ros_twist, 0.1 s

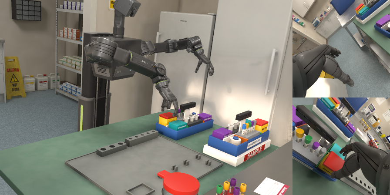R 531 -156 106, -2 -1 -100, 98 -19 -2, 63, tips 13 1 105, 20 77 105, 5 77 106, -8 35 51, -18 34 46. L 456 359 229, 0 0 -100, -100 0 0, 81, tips 13 10 103, 18 -89 104, 3 -90 105, -11 -90 102, -24 -88 86. Base. Camera 1218 -1386 552, -54 80 -27, 81 58 9

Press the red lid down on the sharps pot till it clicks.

right_twist: {linear: {x: -0.009, y: -0.008, z: 0.071}, angular: {x: 0.02, y: -0.09, z: 0.00}}
right_gripper: {position: 0.064}
right_thumb: {thumb_x: 0.000, thumb_y: 0.000, thumb_z: 0.000}
right_index: {index_x: 0.000, index_y: 0.000, index_z: 0.000}
right_middle: {middle_x: 0.000, middle_y: 0.000, middle_z: 0.000}
right_ring: {ring_x: 0.000, ring_y: 0.000, ring_z: 0.000}
right_little: {little_x: 0.000, little_y: 0.000, little_z: 0.000}
left_twist: {linear: {x: 0.000, y: 0.000, z: 0.000}, angular: {x: 0.00, y: 0.00, z: 0.00}}
left_gripper: {position: 0.081}
left_thumb: {thumb_x: 0.000, thumb_y: 0.000, thumb_z: 0.000}
left_index: {index_x: 0.000, index_y: 0.000, index_z: 0.000}
left_middle: {middle_x: 0.000, middle_y: 0.000, middle_z: 0.000}
left_ring: {ring_x: 0.000, ring_y: 0.000, ring_z: 0.000}
left_little: {little_x: 0.000, little_y: 0.000, little_z: 0.000}
cmd_vel: {linear: {x: 0.000, y: 0.000}, angular: {z: 0.00}}
